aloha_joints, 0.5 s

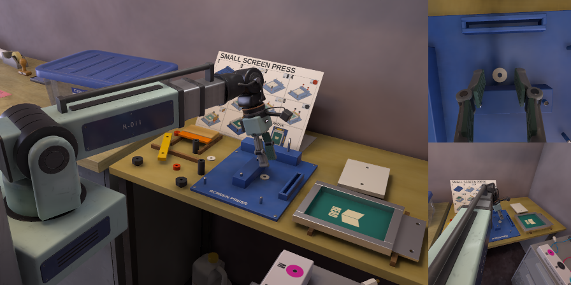R joints 19 92 47 55 -21 -85 -109, 580 -272 76, 0 -37 -93, -100 0 0, 40. Torso joints 681. Base. Camera -402 -645 644, 78 44 -45, 51 -86 4
[0.339, 1.599, 0.047, 0.055, -0.361, -1.475, -1.900, 0.42, 0.681, 0.000, 0.000, 0.000]

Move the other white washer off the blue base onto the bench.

[0.339, 1.524, 0.048, 0.055, -0.365, -1.405, -1.872, 0.42, 0.681, 0.000, 0.000, 0.000]
